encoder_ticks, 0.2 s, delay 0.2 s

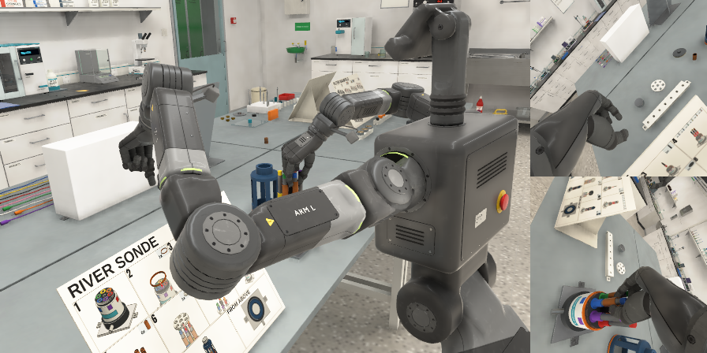R joints 101 32 -87 121 74 -60 15, 407 15 204, 27 -6 -96, 26 96 1, 6, tips 15 31 125, 16 60 126, 6 44 64, -10 42 57, -22 41 52. L joints 142 89 -101 111 90 -90 22, 383 440 332, 0 0 -100, -100 0 0, 9, tips 15 -30 124, 15 -65 125, 6 -43 74, -10 -40 66, -22 -39 60. Torso joints 261. Base. Camera -345 830 626, 69 -64 -34, -69 -72 -3
3198,2415,1059,3421,2890,1368,2218,6,15,31,125,16,60,126,6,44,64,-10,42,57,-22,41,52,3658,3061,903,3316,3075,1022,2302,9,15,-30,124,15,-65,125,6,-43,74,-10,-40,66,-22,-39,60,261,0,0,2048

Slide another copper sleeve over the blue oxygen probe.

3198,2415,1059,3421,2891,1368,2218,11,16,27,125,15,65,126,6,44,65,-10,41,59,-21,41,53,3658,3061,903,3316,3075,1022,2302,9,16,-30,124,15,-65,125,6,-44,74,-10,-40,66,-21,-39,60,261,0,0,2048
